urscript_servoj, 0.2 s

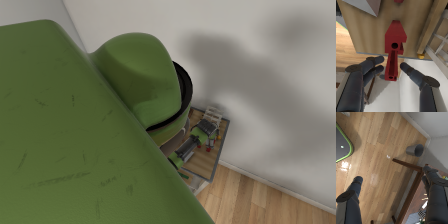R joints 21 -21 111 0 -105 0, 339 -317 110, 40 -15 -90, 85 -31 43, 126, tips 0 -75 146, 12 74 147, -12 74 147. L joints 22 -12 106 0 -53 -154, 451 327 138, 16 -24 -96, 75 66 -4, 34, tips 0 26 146, 12 -25 147, -12 -25 147. Torso joints 842. Base. Head 68 55. Camera 59 67 998, 22 54 -81, 93 -38 0
servoj([0.3581, -0.3626, 1.9340, -0.0003, -1.8286, -0.0071]) # right
rq_move(0) # right
set_thumb([0.000, -0.075, 0.146]) # right
set_index([0.012, 0.074, 0.147]) # right
set_middle([-0.012, 0.074, 0.147]) # right
servoj([0.3800, -0.2099, 1.8491, -0.0046, -0.9290, -2.6854]) # left
rq_move(186) # left
set_thumb([0.000, 0.026, 0.146]) # left
set_index([0.012, -0.025, 0.147]) # left
set_middle([-0.012, -0.025, 0.147]) # left
set_torso([0.842])
set_base([0.000, 0.000, 0.0000])
set_head([1.1813, 0.9522])

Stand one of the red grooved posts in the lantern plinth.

servoj([0.3813, -0.2100, 1.8476, -0.0041, -0.9274, -2.6868]) # left
rq_move(204) # left
set_thumb([0.000, 0.021, 0.146]) # left
set_index([0.012, -0.020, 0.147]) # left
set_middle([-0.012, -0.020, 0.147]) # left
set_base([0.000, 0.000, -0.0001])
